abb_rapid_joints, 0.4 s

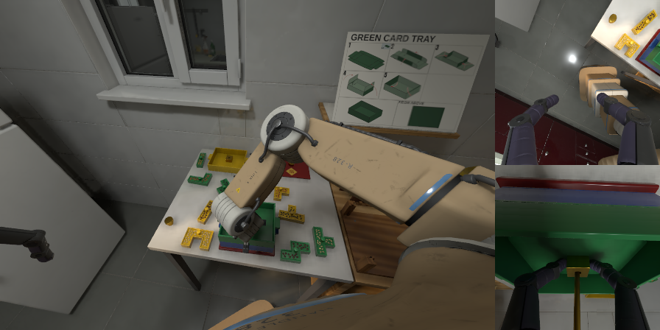R joints 89 -5 -135 100 -70 -31 143, 390 -187 881, 44 -26 -86, 54 84 2, 33, tips 0 -24 146, 0 25 147. L joints 130 38 -108 116 -83 31 -104, 340 266 1165, 0 0 -100, 0 -100 0, 59, tips 0 38 146, 0 -38 146. Torso joints 604. Base. Head -26 43. Camera 91 -35 1479, 66 -32 -68, -44 -90 0
T_ROB_R: MoveAbsJ [88.6,-4.7,-135.1,100.4,-69.6,-30.8,143.5], vmax, fine, tool0;
T_ROB_R: g_MoveTo 32.5;
T_ROB_R: Set_thumb [0.0,-24.1,145.6];
T_ROB_R: Set_index [0.0,25.0,146.9];
T_ROB_L: MoveAbsJ [129.8,37.6,-107.6,116.2,-83.4,30.8,-104.5], vmax, fine, tool0;
T_ROB_L: g_MoveTo 59.4;
T_ROB_L: Set_thumb [0.0,38.5,145.7];
T_ROB_L: Set_index [0.0,-37.5,146.4];
Set_torso [603.7];
Set_base [0.0,0.0,0.0];
Set_head [-25.8,43.0];

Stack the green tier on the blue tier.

T_ROB_R: MoveAbsJ [88.5,-4.6,-135.2,100.4,-69.5,-30.9,143.5], vmax, fine, tool0;
T_ROB_R: g_MoveTo 46.0;
T_ROB_R: Set_thumb [0.0,-31.6,146.5];
T_ROB_R: Set_index [0.0,31.5,146.8];
T_ROB_L: g_MoveTo 59.8;
T_ROB_L: Set_thumb [0.0,38.7,145.8];
T_ROB_L: Set_index [0.0,-37.6,146.5];
Set_base [-0.1,0.0,0.0];
